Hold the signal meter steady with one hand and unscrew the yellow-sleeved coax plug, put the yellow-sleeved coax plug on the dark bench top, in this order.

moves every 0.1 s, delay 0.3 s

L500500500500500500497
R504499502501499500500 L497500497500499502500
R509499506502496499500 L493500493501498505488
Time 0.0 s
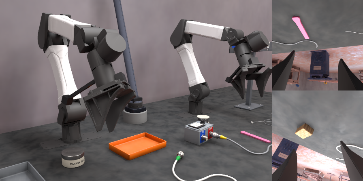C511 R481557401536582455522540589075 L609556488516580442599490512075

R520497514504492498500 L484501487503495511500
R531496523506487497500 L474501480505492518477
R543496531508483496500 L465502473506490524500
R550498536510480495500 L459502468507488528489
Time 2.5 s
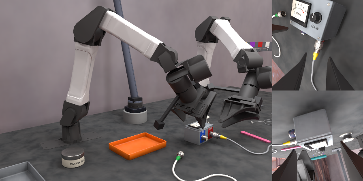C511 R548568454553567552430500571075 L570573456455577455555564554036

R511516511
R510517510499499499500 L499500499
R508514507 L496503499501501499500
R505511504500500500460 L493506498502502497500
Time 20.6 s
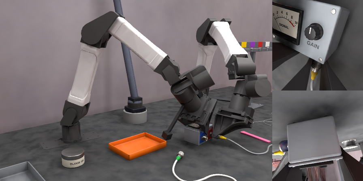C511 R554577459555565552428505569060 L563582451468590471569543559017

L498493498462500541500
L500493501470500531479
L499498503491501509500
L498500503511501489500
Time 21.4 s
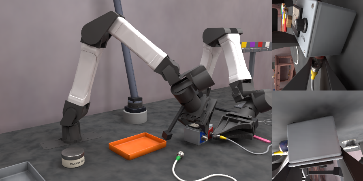C511 R554577459555565553427505569060 L562582450435545438536589528017

L497499502509501491500
L495499501490500515513
L492498498472500534500
L496494496461499543500
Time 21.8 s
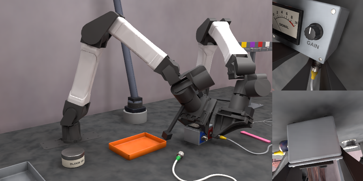C511 R554577459555565553428505569060 L563582451469590470569543558017

L498493497461500541500
L500493501470501531479
L499498504492501510500
L499502503512501488500
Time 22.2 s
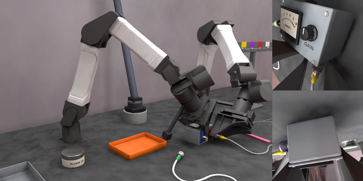C511 R554577459555565553428505569060 L562582450445565448549576543030

L498502503529501471500
L499503505539501460500
L500502505538501460500
L499500504529501469509
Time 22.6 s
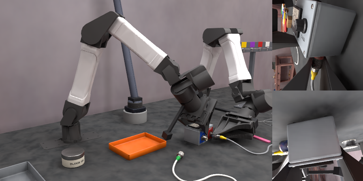C511 R554577459555565553427505569060 L562581450434540437532591525017

L497499502509501492500
L495499500489500514513
L493498498472500534500
L497495496462499542500
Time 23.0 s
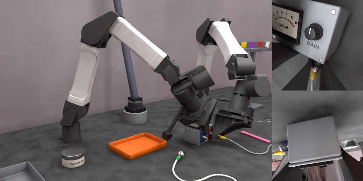C511 R554577459555565552428505569060 L563582451469590471569543558017

L499494498462500540500
L501494501470500531479
L499498503491501510500
L499501503512501489500
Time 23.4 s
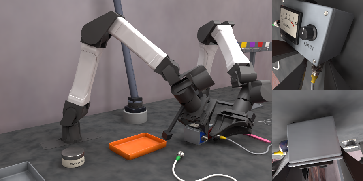C511 R554577459555565553428505569060 L562582450444565449550576543030

L498502503530501471500
L499503504539501460500
L499502505537501460500
L499501504530501467500
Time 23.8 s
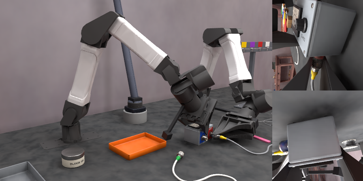C511 R554577459555565553427505569060 L562582450435545439536589528017

L498500503518501481500
hold
hold
hold
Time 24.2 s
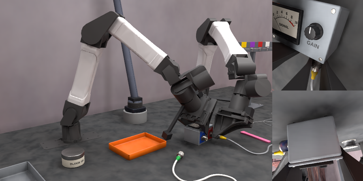C511 R554577459555565553428505569060 L563582451469591471569542559017

L495501500492500512509
L494500499482500524513
L494499497469500537500
L496494496461499543500
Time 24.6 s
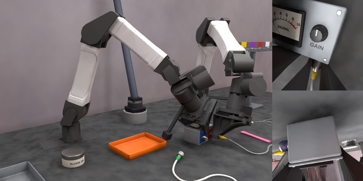C511 R554577459555565553428505569060 L563582452476594477572533561017

L498493498462499540500
L500493501470500531479
L500498503491501510500
L499500503512502489500
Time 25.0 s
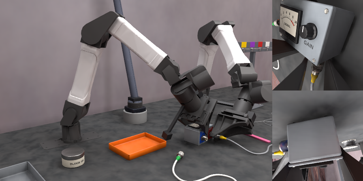C511 R554577459555565553428505569060 L562582450444565449549576543030

L499502504530502470500
L499503505539501460500
L500502505537501460500
L499501504528501469509
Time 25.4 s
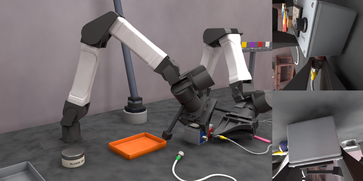C511 R554577459555565553427505569060 L562582450435545439535589528017

L497499502509501491500
L496498499489500514513
L493497497472500534500
L496494496462499543500
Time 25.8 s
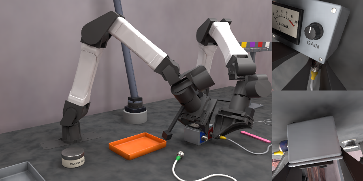C511 R554577459555565553428505569060 L563583451468590471569543559017

L498493498462500541500
L500494502470500531479
L499498504491501510500
L499501503512501489500
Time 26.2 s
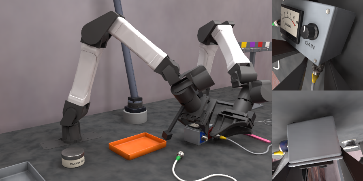C511 R554577459555565553428505569060 L562582450444565449549576543030

L498503504529502471500
L498503505538501460500
L499502506538501460500
L499500505529501469509
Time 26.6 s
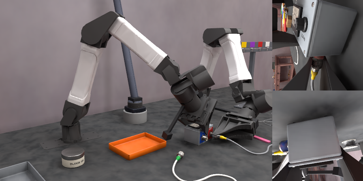C511 R554577459555565553427505569060 L562582450435545439535589528017

L497499503509501491500
L496498501489500514513
L493498499472500534500
L496495497462500543500
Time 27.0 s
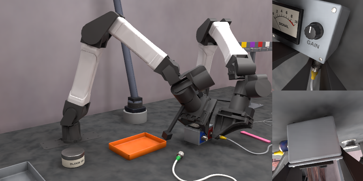C511 R554577459555565553428505569060 L563583451469590471569543559017

L498493498463500541500
L500493501470500531479
L499498503491501510500
L499501503512501489500
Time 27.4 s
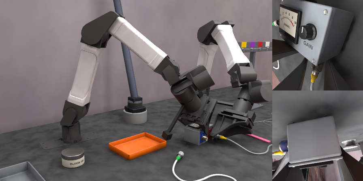C511 R554577459555565553427505569060 L562582450445565449550576543030

L498503503530502471500
L499504504539501460500
L500503505538501460500
L500502504529501468508
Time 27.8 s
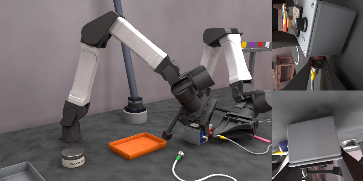C511 R554577459555565553427505569060 L562582450435544438535590528017

L498501501509501490500
L496500499489500513513
L495499497472499533500
L496495496462499542500
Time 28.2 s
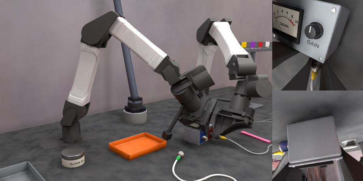C511 R554577459555565553428505569060 L563582451468590471568544558017

L498493498462500540500
L500493501470500531479
L499497503491501510500
L498499503512501490500
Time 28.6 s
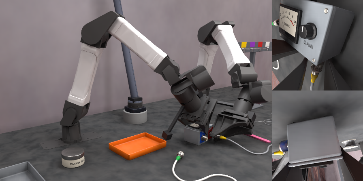C511 R554577459555565553427505569060 L562583450444565449549576543030

L498503504530501471500
L499503505539501460500
L499502506538501460500
L499501505529501469508
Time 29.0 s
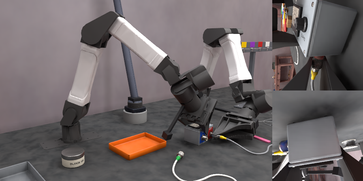C511 R554577459555565553427505569060 L562582450435545439535589528017

L497499503509501492500
L496498501489501515513
L494497498472500534500
L494495498463500543500
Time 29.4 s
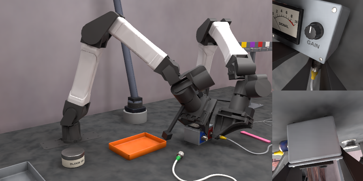C511 R554577459555565553428505569060 L563583451469590471569543559017

L496493499462500541500
L498493502470501531479
L498497503491501510500
L498499502511501490500
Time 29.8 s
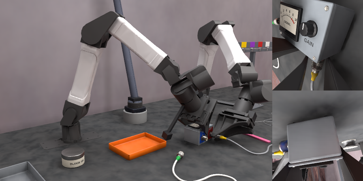C511 R554577459555565553427505569060 L562582450445565449549576543030

L498502503529501472500
L498502505539502461500
L499501505538502460500
L498500504529501469508
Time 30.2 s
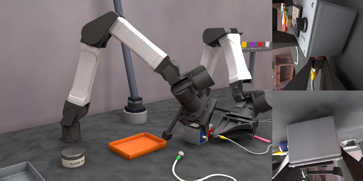C511 R554577459555565553427505569060 L562582450435545438536589528017

L497499502509501491500
L495498500489500514513
L493497498471500534500
L496494496461499543500
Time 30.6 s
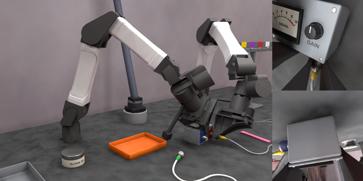C511 R554577459555565553428505569060 L563583451469590471569543559017

L498493498462500541500
L500493501471501531479
L499498504492501509500
L499502503512501488500
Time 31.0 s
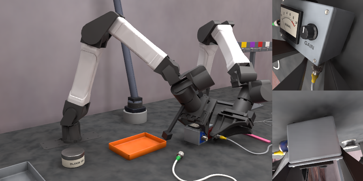C511 R554577459555565553427505569060 L562582450445565448549576543030

L498503503529501471500
L499503505538501461500
L499502505538501460500
L499501505530501467500
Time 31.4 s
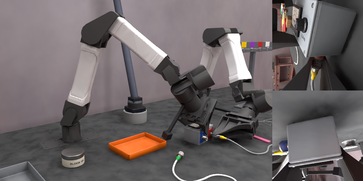C511 R554577459555565553427505569060 L562582450435546439536589528017

L498500503518501481500
hold
L496500502503501500500
hold
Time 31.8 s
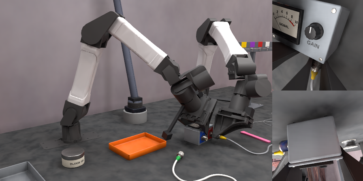C511 R554577459555565553428505569060 L563582451469591471569542559017

hold
L495500501492500512509
L495500500481500523513
L494499498469500537500
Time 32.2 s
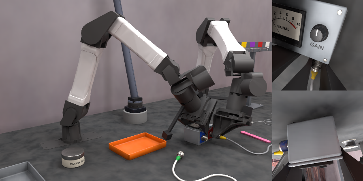C511 R554577459555565553428505569060 L563582452476594477572533561017

L497494495461500543500
L499492497462500541500
L500493501471500531479
L499497504492501509500
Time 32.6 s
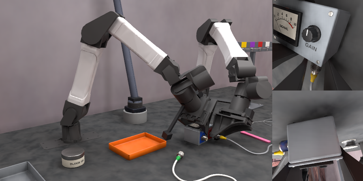C511 R554577459555565553427505569060 L562583451455579459560561552030

L499502504512501488500
L498502504529502471500
L498503505539502461500
L498502506538502460500
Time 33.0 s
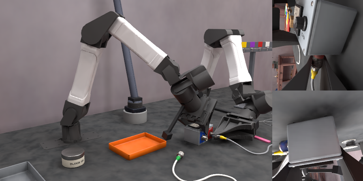C511 R554577459555565553427505569060 L563581450433538436530592523017

L498500505528501469508
L497500503509501491500
L495499501490500514513
L493498498472500534500
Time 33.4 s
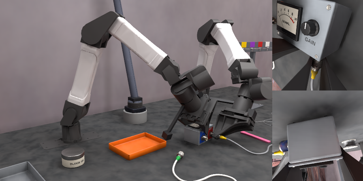C511 R554577459555565553428505569060 L563582451460584464564554555017

L495494495462500543500
L498492497462500541500
L500493501471500531479
L500497503491501509500
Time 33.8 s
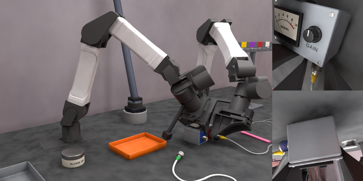C511 R554577459555565553427505569060 L562583451455579459560561552030

L499501503511501489500
L499502503529501471500
L499503504538502461500
L500502505537502460500
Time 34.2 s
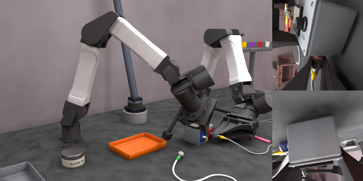C511 R554577459555565553427505569060 L562582450433538436530593523017

L500500504528501469508
L498499502509501491500
L495498500489500514513
L493498498472500533500
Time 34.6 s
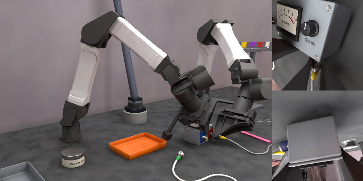C511 R554577459555565553428505569060 L563582451459584464564554555017

L496495496462499542500
L499493497462500540500
L500493501470500531479
L499497503491501510500
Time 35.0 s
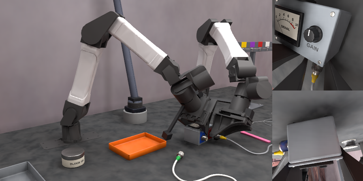C511 R554577459555565553427505569060 L562583451454579459559561552030

L499502504512501489500
L498502504529501471500
L498503505538501461500
L499502506538501461500
